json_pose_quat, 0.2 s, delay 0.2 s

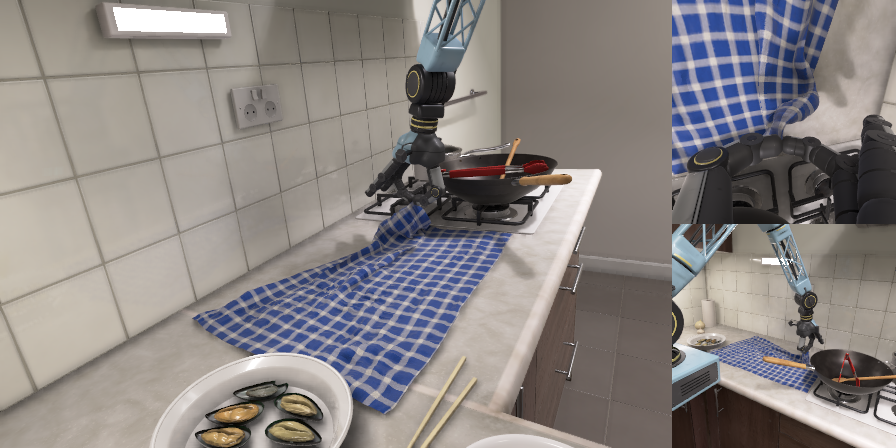R 709 -188 97, 23 -4 -97, 96 -16 23, 0, tips 0 -13 158, 30 108 170, 0 6 160, -30 106 172. Camera 310 746 390, 53 -79 -31, -84 -52 -12
{"arm": {"position": [0.709, -0.188, 0.097], "rotation": [0.090, 0.757, 0.643, 0.075], "gripper": 0.000, "thumb": [0.000, -0.013, 0.158], "index": [0.030, 0.108, 0.170], "middle": [0.000, 0.006, 0.160], "ring": [-0.030, 0.106, 0.172]}}

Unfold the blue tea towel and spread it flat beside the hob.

{"arm": {"position": [0.678, -0.177, 0.055], "rotation": [0.088, 0.778, 0.618, 0.074], "thumb": [0.000, -0.006, 0.154], "index": [0.030, 0.109, 0.170], "middle": [0.000, -0.005, 0.153], "ring": [-0.030, 0.108, 0.170]}}
